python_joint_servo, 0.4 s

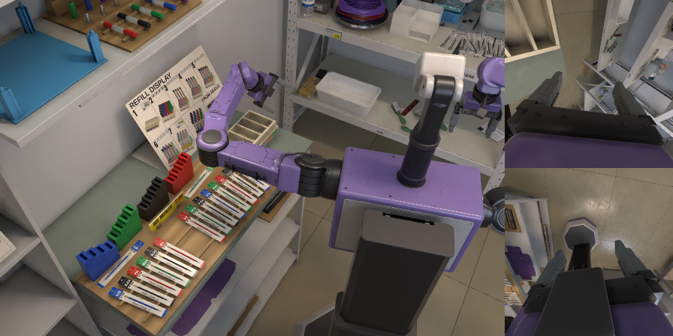R joints 150 50 58 119 -15 -109 93, 383 -183 296, 0 0 -100, 0 -100 0, 94. L joints 69 87 113 91 100 74 34, 545 439 177, 46 -50 -73, 67 -34 66, 94. Torso joints 761. Base. Camera -791 170 1265, 66 18 -73, 25 -97 -1
right.servo_j([2.626, 0.880, 1.010, 2.073, -0.269, -1.909, 1.619])
right.gripper.move(0.094)
left.servo_j([1.212, 1.522, 1.980, 1.587, 1.752, 1.290, 0.585])
left.gripper.move(0.094)
torso.move(0.761)
base.move(0.000, 0.000, 0.000)

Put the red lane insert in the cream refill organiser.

right.servo_j([2.625, 0.881, 1.009, 2.075, -0.273, -1.907, 1.618])
left.servo_j([1.168, 1.843, 2.039, 1.547, 1.389, 1.765, 0.275])
torso.move(0.762)
